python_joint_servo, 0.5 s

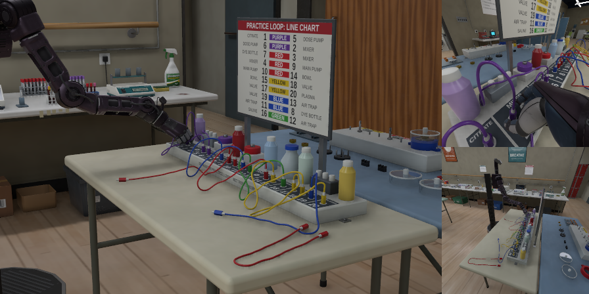R joints 13 20 28 61 -16 -38 92, 482 -537 60, 64 -4 -76, -12 -99 -4, 12, tips 13 22 104, 13 57 105, 5 36 62, -8 34 55, -18 33 50. Torso joints 747. Base. Camera -1297 -1733 526, 84 50 -22, 51 -86 0
arm.servo_j([0.235, 0.358, 0.490, 1.069, -0.278, -0.657, 1.609])
arm.gripper.move(0.012)
arm.move_thumb(0.013, 0.022, 0.104)
arm.move_index(0.013, 0.057, 0.105)
arm.move_middle(0.005, 0.036, 0.062)
arm.move_ring(-0.008, 0.034, 0.055)
arm.move_little(-0.018, 0.033, 0.050)
torso.move(0.747)
base.move(0.000, 0.000, 0.000)

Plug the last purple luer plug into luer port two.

arm.servo_j([0.205, 0.371, 0.466, 1.092, -0.268, -0.620, 1.573])
arm.gripper.move(0.010)
arm.move_thumb(0.013, 0.025, 0.104)
arm.move_index(0.013, 0.055, 0.105)
arm.move_little(-0.018, 0.033, 0.049)
